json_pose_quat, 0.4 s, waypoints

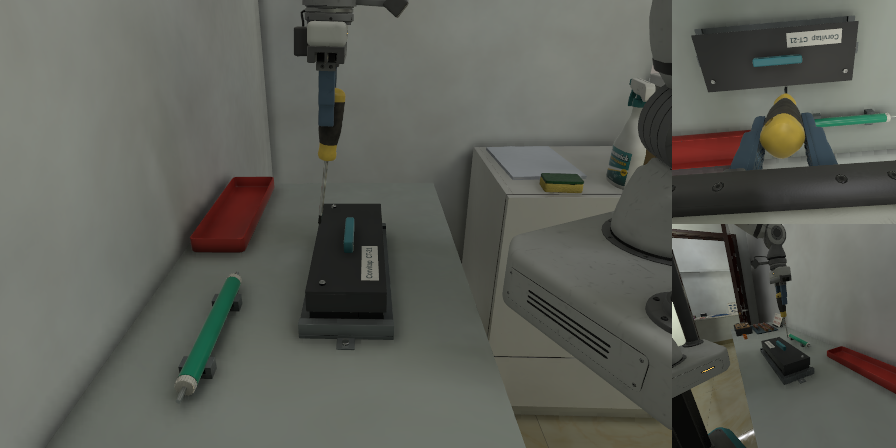R 315 407 269, 0 6 -100, -90 43 3, 33. Base. Camera -323 661 422, 84 -35 -43, -39 -92 -2
{"arm": {"position": [0.315, 0.407, 0.269], "rotation": [0.014, -0.532, 0.847, 0.025], "gripper": 0.033}, "base": [0.000, 0.000, 0.000]}

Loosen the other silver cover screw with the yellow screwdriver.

{"arm": {"position": [0.350, 0.388, 0.269], "rotation": [0.000, -0.090, 0.996, 0.028], "gripper": 0.024}, "base": [0.000, 0.000, 0.001]}
